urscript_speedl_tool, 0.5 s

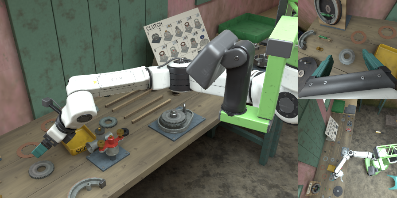R -348 688 839, -66 73 19, 28 0 96, 91. Base. Camera 1625, -1 53 85, 100 2 0

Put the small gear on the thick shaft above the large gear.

speedl(in_tool([-0.069, -0.024, 0.104, 0.00, 0.03, 0.00]), a=5)
rq_move(8)
set_base([0.000, 0.000, 0.000])
